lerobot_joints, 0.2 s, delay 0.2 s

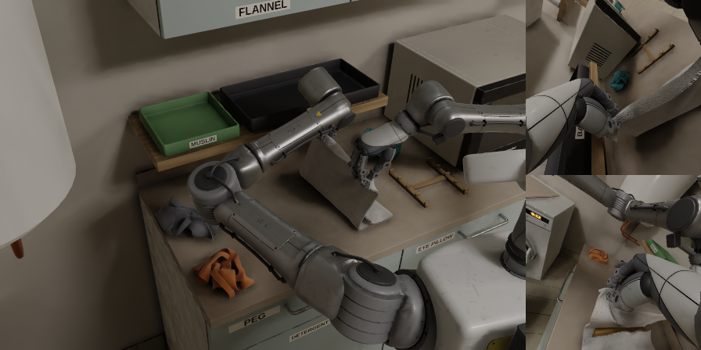R joints 82 49 -59 122 95 -55 6, 523 50 205, 1 14 -99, 7 99 14, 0, tips 19 49 132, 28 61 136, 6 62 135, -11 55 131. L joints 77 49 -54 106 68 -72 4, 715 95 216, 31 21 -93, -48 88 3, 1, tips 17 -44 134, 25 -61 135, 6 -62 136, -11 -55 132. Torso joints 661. Base. Camera -419 521 996, 78 -18 -61, -23 -97 -1
{"right_j1.pos": 82.4, "right_j2.pos": 48.7, "right_j3.pos": -58.8, "right_j4.pos": 121.8, "right_j5.pos": 94.7, "right_j6.pos": -54.7, "right_j7.pos": 5.9, "right_grip.pos": 0, "right_thumb_x.pos": 18.5, "right_thumb_y.pos": 49.1, "right_thumb_z.pos": 131.7, "right_index_x.pos": 27.8, "right_index_y.pos": 61.0, "right_index_z.pos": 135.7, "right_middle_x.pos": 6.0, "right_middle_y.pos": 61.7, "right_middle_z.pos": 135.3, "right_ring_x.pos": -11.3, "right_ring_y.pos": 54.7, "right_ring_z.pos": 131.3, "left_j1.pos": 77.5, "left_j2.pos": 49.3, "left_j3.pos": -54.0, "left_j4.pos": 106.2, "left_j5.pos": 68.0, "left_j6.pos": -72.4, "left_j7.pos": 3.9, "left_grip.pos": 1, "left_thumb_x.pos": 17.5, "left_thumb_y.pos": -43.8, "left_thumb_z.pos": 133.6, "left_index_x.pos": 25.1, "left_index_y.pos": -60.8, "left_index_z.pos": 135.2, "left_middle_x.pos": 6.4, "left_middle_y.pos": -61.6, "left_middle_z.pos": 135.9, "left_ring_x.pos": -11.4, "left_ring_y.pos": -55.1, "left_ring_z.pos": 131.8, "t1.pos": 660.8, "forward.pos": 0.0, "left.pos": 0.0, "turn_left.pos": 0.0}

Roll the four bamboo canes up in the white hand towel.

{"right_j1.pos": 82.4, "right_j2.pos": 48.8, "right_j3.pos": -58.8, "right_j4.pos": 122.0, "right_j5.pos": 94.7, "right_j6.pos": -54.7, "right_j7.pos": 6.1, "right_grip.pos": 0, "right_thumb_x.pos": 22.5, "right_thumb_y.pos": 79.9, "right_thumb_z.pos": 113.5, "right_index_x.pos": 20.6, "right_index_y.pos": 38.1, "right_index_z.pos": 124.6, "right_middle_x.pos": 5.3, "right_middle_y.pos": 49.1, "right_middle_z.pos": 128.9, "right_ring_x.pos": -11.3, "right_ring_y.pos": 55.1, "right_ring_z.pos": 131.1, "left_j1.pos": 77.4, "left_j2.pos": 49.5, "left_j3.pos": -54.0, "left_j4.pos": 106.4, "left_j5.pos": 68.0, "left_j6.pos": -72.4, "left_j7.pos": 3.9, "left_grip.pos": 0, "left_thumb_x.pos": 18.5, "left_thumb_y.pos": -59.6, "left_thumb_z.pos": 127.2, "left_index_x.pos": 23.0, "left_index_y.pos": -50.9, "left_index_z.pos": 131.4, "left_middle_x.pos": 6.0, "left_middle_y.pos": -55.3, "left_middle_z.pos": 133.2, "left_ring_x.pos": -11.4, "left_ring_y.pos": -54.9, "left_ring_z.pos": 131.7, "t1.pos": 660.9, "forward.pos": 0.0, "left.pos": 0.0, "turn_left.pos": 0.0}
